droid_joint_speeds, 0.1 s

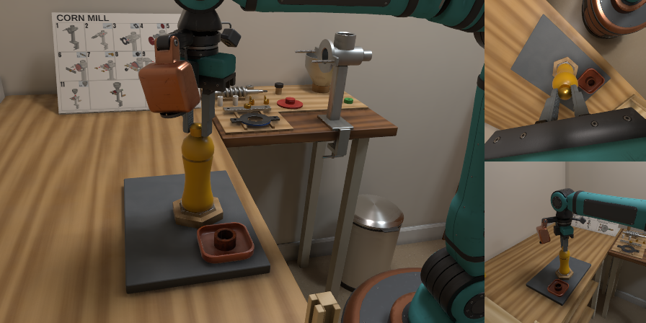R joints -3 2 88 0 90 -58, 678 28 192, 0 0 -100, -87 50 0, 23. Camera 697 670 454, -13 -88 -45, -99 13 4

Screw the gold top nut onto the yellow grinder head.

[0.02, 0.02, -0.02, 0.04, 0.06, 2.07, 0.88]
